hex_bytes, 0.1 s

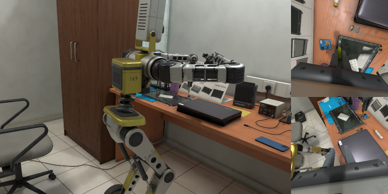R 324 323 1482, -35 71 61, 87 0 49, 30. L 361 449 1844, -2 100 2, -73 0 -69, 10. Base. Camera 1320, 1 29 96, 100 -4 0

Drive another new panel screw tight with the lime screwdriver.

800800800800800800BA68007FF8007F4805564FF8800800800
